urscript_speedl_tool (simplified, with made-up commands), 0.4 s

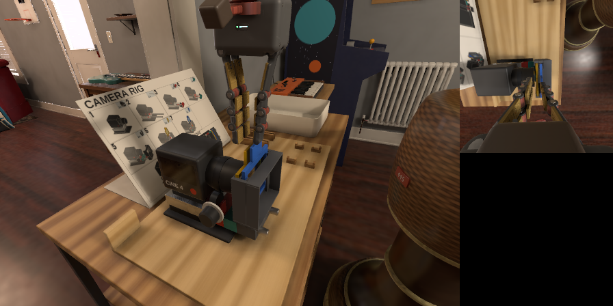R 24 152 337, -2 100 2, 87 3 -49, 18. Camera 394, -3 50 87, 100 6 0

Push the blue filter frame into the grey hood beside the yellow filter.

speedl(in_tool([-0.001, 0.000, 0.025, 0.00, 0.00, 0.00]), a=5)
rq_move(220)
